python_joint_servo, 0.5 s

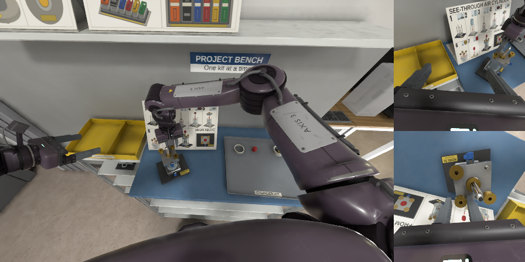R joints 98 1 -109 74 -74 12 152, 505 35 174, 0 0 -100, -18 98 0, 30. L joints 88 105 -92 121 -34 19 -107, 477 331 309, 61 -54 -57, -67 -75 0, 110. Torso joints 847. Base. Camera 132 -12 704, 64 -12 -76, -19 -98 0
right.servo_j([1.705, 0.025, -1.904, 1.288, -1.288, 0.215, 2.658])
right.gripper.move(0.030)
left.servo_j([1.531, 1.836, -1.609, 2.119, -0.597, 0.340, -1.869])
left.gripper.move(0.110)
torso.move(0.847)
base.move(0.000, 0.000, 0.000)

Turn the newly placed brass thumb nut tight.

right.servo_j([1.823, -0.020, -2.076, 1.336, -1.126, 0.358, 1.742])
